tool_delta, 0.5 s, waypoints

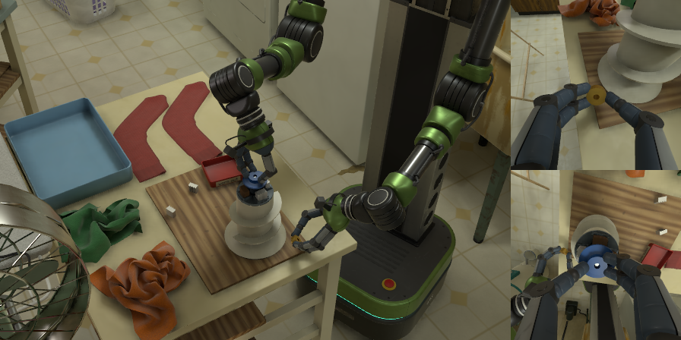R -4 1079 1102, -1 100 -1, -72 0 70, 19, tips 0 -18 145, 12 19 147, -12 18 146. L 101 1244 1044, -75 64 -17, -22 0 98, 18, tips 0 20 145, 12 -16 147, -12 -13 146. Base. Camera 1309, 0 70 72, 100 0 0

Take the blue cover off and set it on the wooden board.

R482532480472533453486t500512496i500489497m500492497 L499500499500500500485t500493498i500506498m500505499 B500500500
